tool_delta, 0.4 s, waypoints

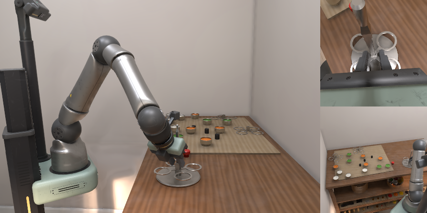R 46 350 808, 33 79 52, 84 0 -54, 27. Base. Camera 406, -1 19 98, 100 3 0

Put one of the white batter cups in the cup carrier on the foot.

R485467459501501500500 B500500500
